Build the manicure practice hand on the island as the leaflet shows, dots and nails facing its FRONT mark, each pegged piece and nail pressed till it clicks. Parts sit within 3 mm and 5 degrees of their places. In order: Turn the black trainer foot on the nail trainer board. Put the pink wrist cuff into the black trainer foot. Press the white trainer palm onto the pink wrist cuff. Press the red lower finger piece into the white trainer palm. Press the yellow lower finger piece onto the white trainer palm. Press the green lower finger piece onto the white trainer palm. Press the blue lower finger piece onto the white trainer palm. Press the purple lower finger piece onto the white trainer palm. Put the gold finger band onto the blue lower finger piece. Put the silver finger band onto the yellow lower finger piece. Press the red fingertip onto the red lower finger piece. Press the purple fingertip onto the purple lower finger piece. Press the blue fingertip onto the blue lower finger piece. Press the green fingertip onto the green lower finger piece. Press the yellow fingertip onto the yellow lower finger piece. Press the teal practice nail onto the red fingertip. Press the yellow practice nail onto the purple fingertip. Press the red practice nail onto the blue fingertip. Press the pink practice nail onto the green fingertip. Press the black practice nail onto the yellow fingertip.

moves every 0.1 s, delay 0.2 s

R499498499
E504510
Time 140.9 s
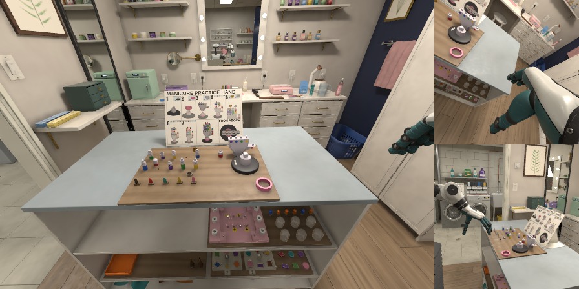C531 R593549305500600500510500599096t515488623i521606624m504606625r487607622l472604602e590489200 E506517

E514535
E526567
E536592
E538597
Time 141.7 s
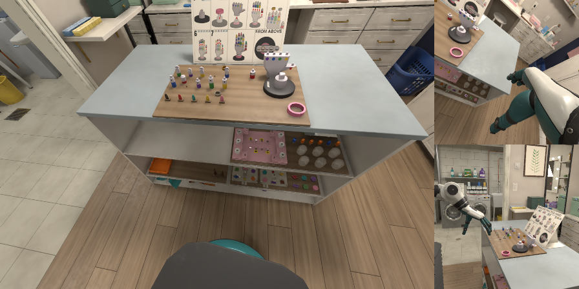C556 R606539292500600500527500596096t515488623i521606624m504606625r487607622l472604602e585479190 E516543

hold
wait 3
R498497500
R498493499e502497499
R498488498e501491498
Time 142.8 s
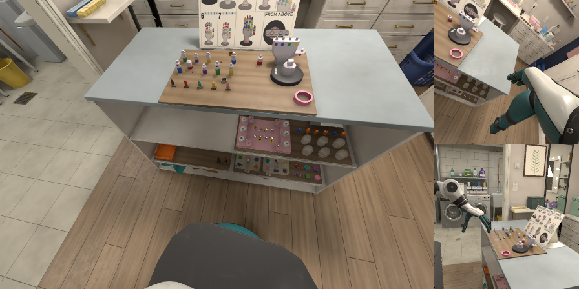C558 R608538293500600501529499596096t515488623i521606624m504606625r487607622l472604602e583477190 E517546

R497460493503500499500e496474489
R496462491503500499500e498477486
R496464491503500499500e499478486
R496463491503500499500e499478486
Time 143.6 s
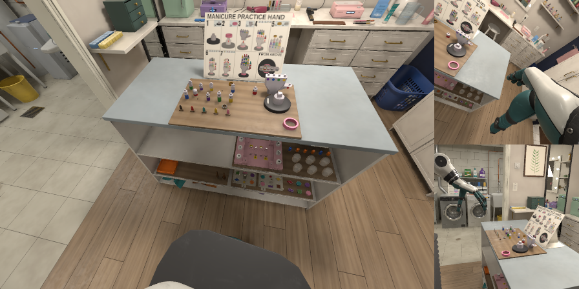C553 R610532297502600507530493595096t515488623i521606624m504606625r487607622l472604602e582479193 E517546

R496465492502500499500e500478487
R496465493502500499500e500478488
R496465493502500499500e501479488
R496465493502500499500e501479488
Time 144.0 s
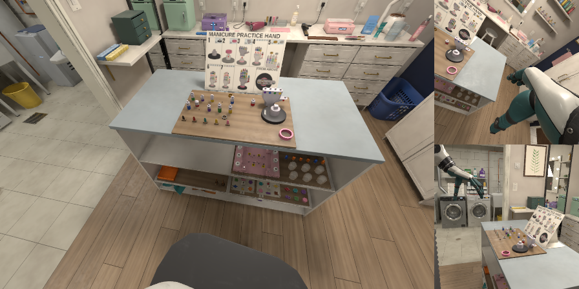C551 R610530299503599511530489595096t515488623i521606624m504606625r487607622l472604602e581481192 E517546

R496464494502500499500e501478488
R496465494502500499500e501478489
R497466495502500500500e501478491
R497467495e502479491
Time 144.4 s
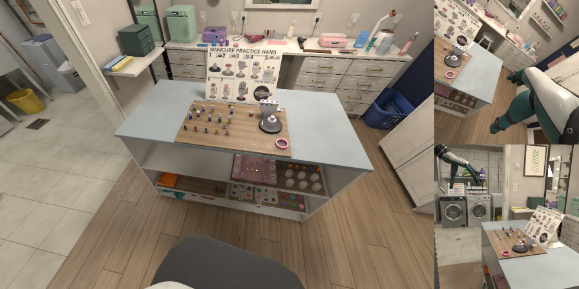C549 R611527300504599514529486594096t515488623i521606624m504606625r487607622l472604602e581482192 E517546

R497469496501500500500e502479492
R497472497501500499500e504479493
R497479498e508484493
R498486499e508490495
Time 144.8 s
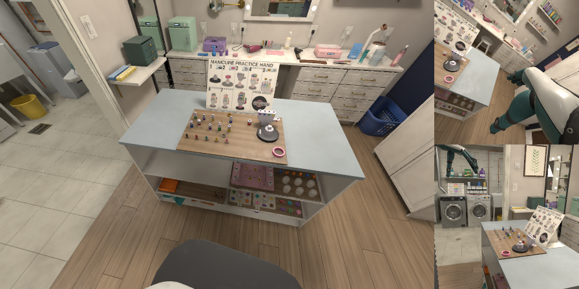C548 R611525301504599516529483594096t515488623i521606624m504606625r487607622l472604602e581482192 E517546

hold
R499498502
hold
hold
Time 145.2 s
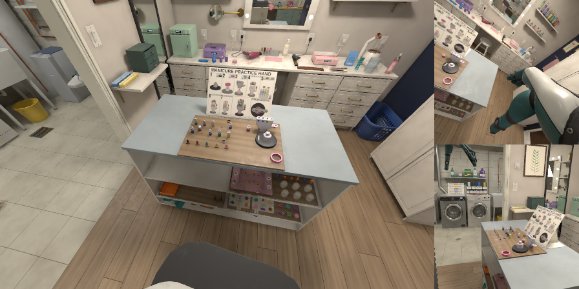C547 R611527301505598517529483594096t515488623i521606624m504606625r487607622l472604602e583484192 E517546

hold
R498497500
B501502502
B506508509
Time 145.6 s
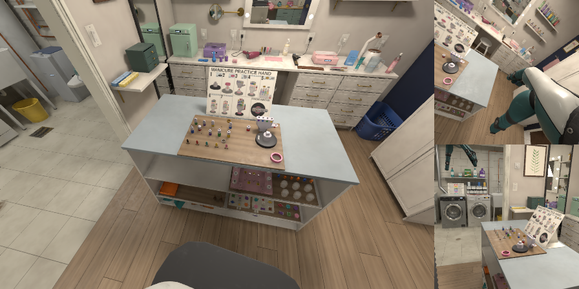C547 R611526302505598517529483594096t515488623i521606624m504606625r487607622l472604602e582483192 E517546

B512518518
B519528527
B524536536
B528543543
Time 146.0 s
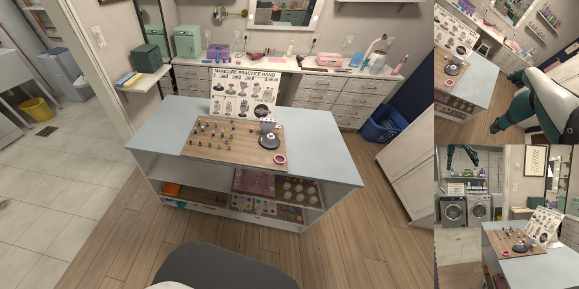C547 R610526302505598518529482594096t515488623i521606624m504606625r487607622l472604602e580483195 E517546

B532550549
B535554554
B535556556
B536557557
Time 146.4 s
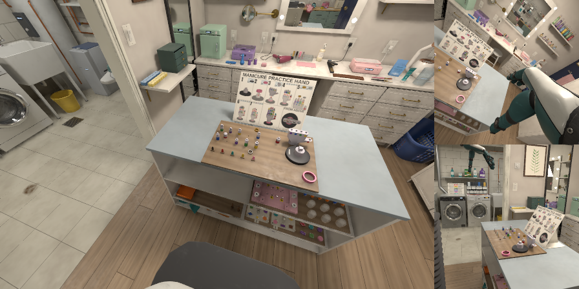C547 R610526302505598517529482594096t515488623i521606624m504606625r487607622l472604602e579482197 E517546

B535556555
B533552552
R500498498 B531548548
R500497497501500500500 B527542542
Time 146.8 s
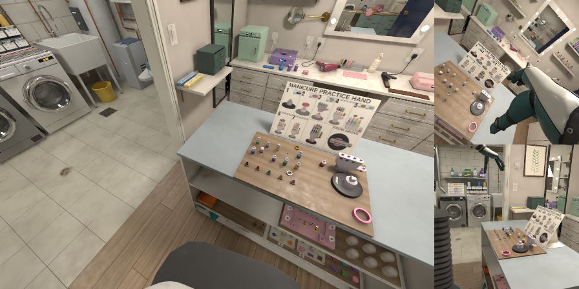C547 R611526301505599516529483594096t515488623i521606624m504606625r487607622l472604602e581483195 E517546

B522534534
R500498496 B517526526
B511516516
B505507507
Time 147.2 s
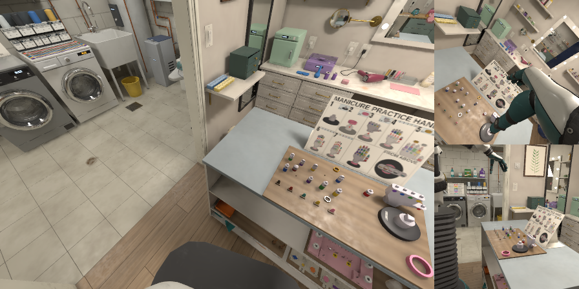C547 R612526301505598517529482594096t515488623i521606624m504606625r487607622l472604602e584484191 E517546

hold
hold
hold
hold
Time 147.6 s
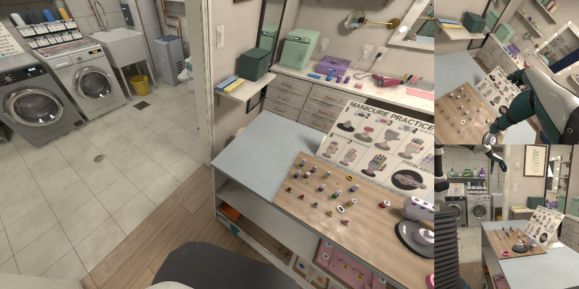C547 R612526301505598517529482594096t515488623i521606624m504606625r487607622l472604602e584484191 E517546

hold
hold
hold
hold
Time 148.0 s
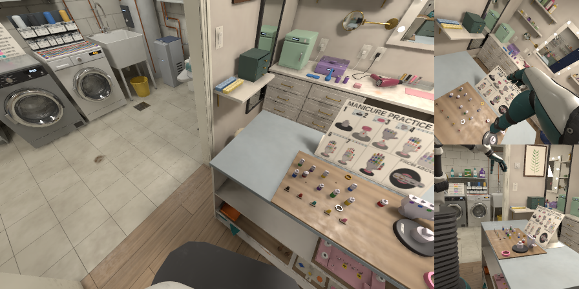C547 R611526302505598517529482594096t515488623i521606624m504606625r487607622l472604602e582483192 E517546

E499501
E485501
E458500
E424500
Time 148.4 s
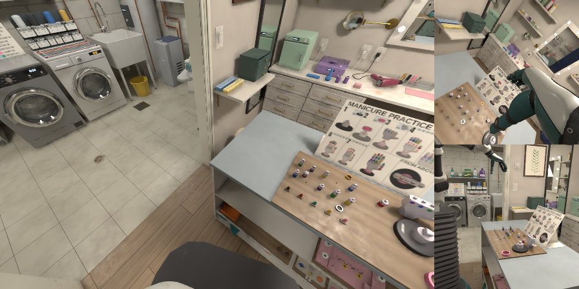C547 R611526302505598517529482594096t515488623i521606624m504606625r487607622l472604602e583484192 E517546

E392500
E368500
E355500
E355500
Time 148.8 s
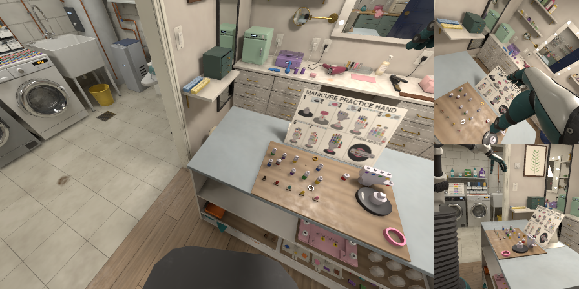C547 R581526333499598518497482598096t515488623i521606624m504606625r487607622l472604602e590483220 E498546

E367500
E391500
E424500
hold
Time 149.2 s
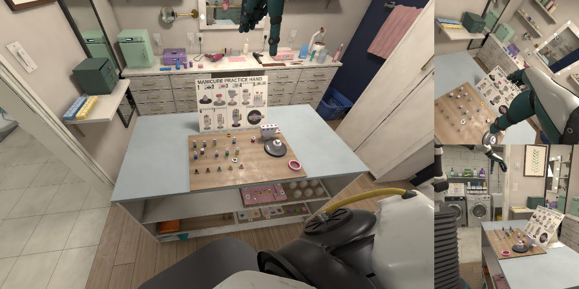C547 R516526359490598515447482583096t515488623i521606624m504606625r487607622l472604602e581483267 E467546

R498499499
hold
hold
hold
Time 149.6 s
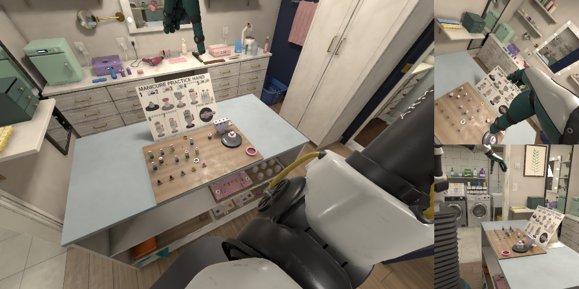C547 R481526359487598512428482567096t515488623i521606624m504606625r487607622l472604602e568483286 E452546

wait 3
Ri501500500r500494501l500499500
Ri502500500m501500500r500467498l502482507
Rm502500500r502439474l505451500
Ri502500500m502500500r502445453l507438474
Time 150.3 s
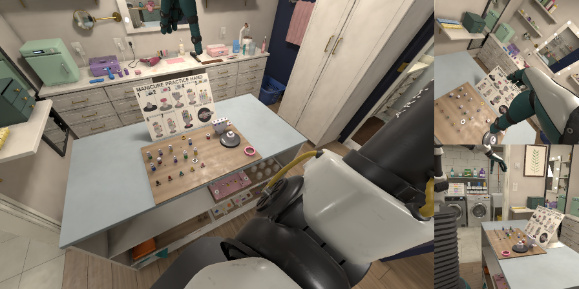C547 R480526359487598512427482566096t515488623i522605624m504606625r487602622l472603603e568483287 E452546

Rr504470452l505457454
Rr502495472l503486462
Rr500499491l501500481
Rr500500495l501501493
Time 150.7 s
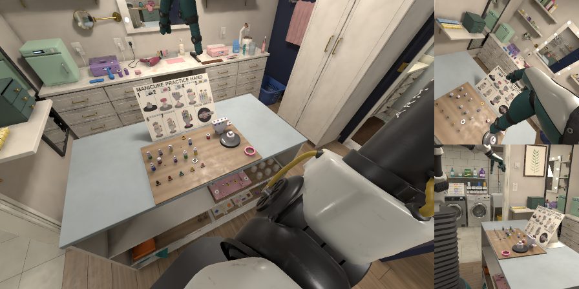C547 R480526359487598512427482566096t515488623i524605624m506606625r490540571l478538567e568483287 E452546

hold
R499498500
R500498503
R501499506
